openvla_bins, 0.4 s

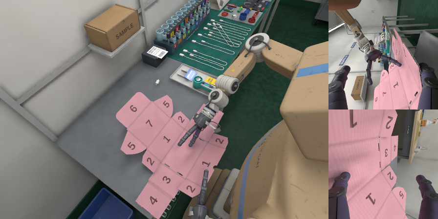R 95 147 826, -57 82 9, -41 -19 -89, 126, tips 0 -74 147, 0 74 147. L 149 267 723, 26 -78 57, 6 61 79, 126, tips 0 77 145, 0 -74 147. Base. Camera 1644, -7 -58 -81

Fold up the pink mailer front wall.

128 128 128 128 128 128 255 128 128 128 128 128 128 113 104 110 128 132 133 242 128 126 128 128 128 128 128 128 128
